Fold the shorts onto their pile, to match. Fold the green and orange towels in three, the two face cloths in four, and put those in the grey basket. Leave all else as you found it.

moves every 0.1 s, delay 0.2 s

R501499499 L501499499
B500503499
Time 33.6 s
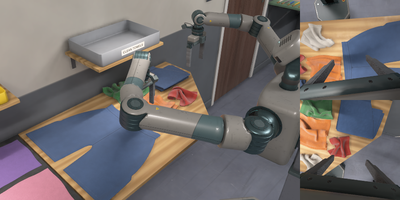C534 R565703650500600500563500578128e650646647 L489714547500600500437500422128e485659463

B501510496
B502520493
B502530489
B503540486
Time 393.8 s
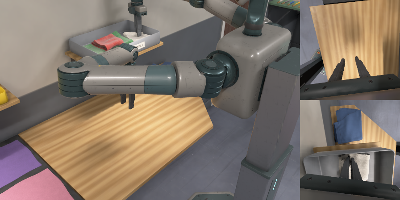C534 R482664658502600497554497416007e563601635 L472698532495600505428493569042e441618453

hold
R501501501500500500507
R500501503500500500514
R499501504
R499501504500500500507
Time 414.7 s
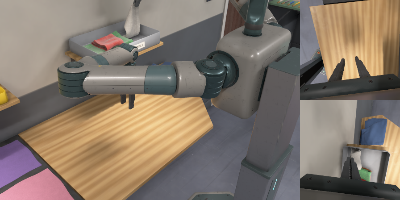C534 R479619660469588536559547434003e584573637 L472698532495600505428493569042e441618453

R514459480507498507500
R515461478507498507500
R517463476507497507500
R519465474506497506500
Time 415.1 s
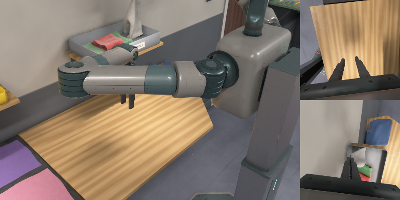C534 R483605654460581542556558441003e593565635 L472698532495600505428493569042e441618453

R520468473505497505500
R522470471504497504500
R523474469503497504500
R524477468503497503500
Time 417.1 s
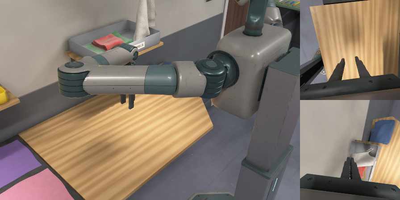C534 R496586632449571548552570452003e610551629 L472698532495600505428493569042e441618453

hold
hold
hold
hold
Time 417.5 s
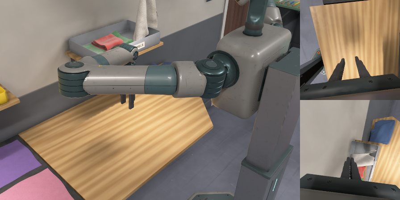C534 R496586632449571548552570452003e610551629 L472698532495600505428493569042e441618453

hold
hold
hold
hold
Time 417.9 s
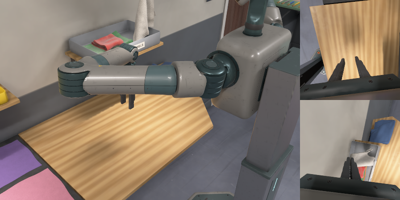C534 R496586632449571548552570452003e610551629 L472698532495600505428493569042e441618453

hold
hold
hold
R506495495
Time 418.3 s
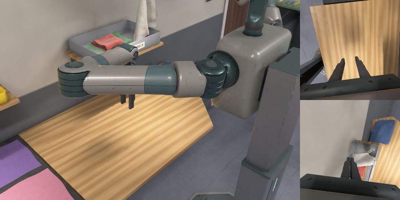C534 R496586632449571548552570452003e610551629 L472698532495600505428493569042e441618453

R511491489
R517485479
R522483472
R526483467
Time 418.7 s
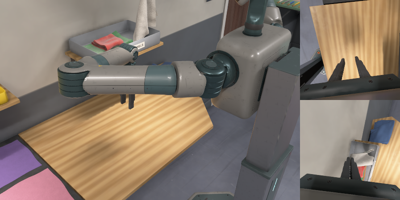C534 R498585630449571548552570452003e611551629 L472698532495600505428493569042e441618453

R527486466
R527490465e512486487
R527494465e512487487
R528498464498500499500e510488487
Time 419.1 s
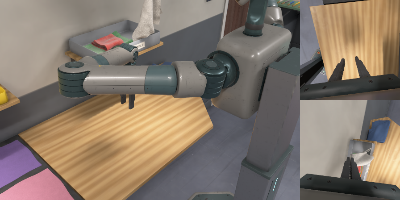C534 R506579619448571548552571452003e614546625 L472698532495600505428493569042e441618453

R528501463498500498500e508490488
R528504463497500497500e506490489
R527506463497500497500e505490488
R526507463497500497500
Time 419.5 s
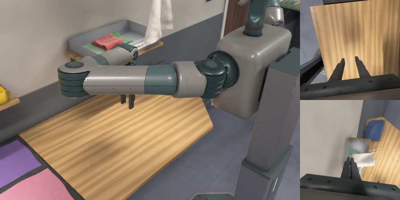C534 R514579606449572547553570451003e619542621 L472698532495600505428493569042e441618453

R523511464497500496500
R516519468495500494500
R507527473493500492500
R501536479492500491500 L501499500
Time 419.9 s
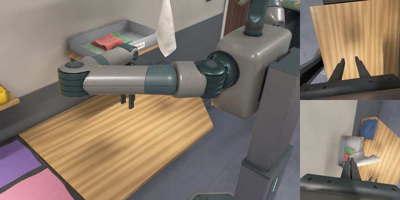C534 R521582593452575545555566449003e621538616 L472698532495600505428493569042e441618453

R498541485493500492500e477507503
R498543489494500493500e479508505
R499543491494500494500e479510507
R499542491494500494500e478511509
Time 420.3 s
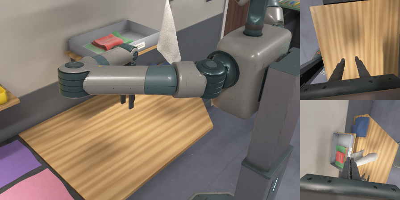C534 R521594586459583539561556444003e614539616 L472698532495600505428493569042e441618453

R498543492494500494500e477513509
R497543493495500494500
R496544494495500494500
R495543495494500494500
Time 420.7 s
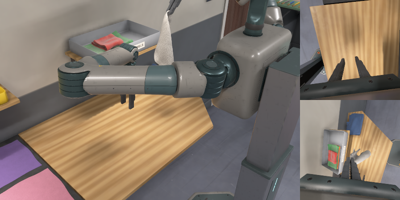C534 R520609584465588533564548440003e607542618 L472698532495600505428493569042e441618453

R494543497494500494500
R493543498494499495500
R492543500495499495500e474521510
R491542500495500495500
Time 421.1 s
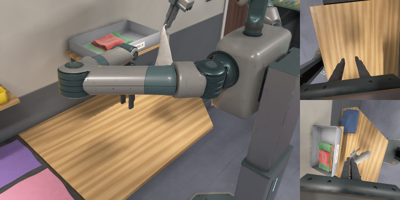C534 R517624582472592527567539437003e599547621 L472698532495600505428493569042e441618453

R490542501496500495500
R489542501496500495500
R489542503496500496500
R489542504496500496500
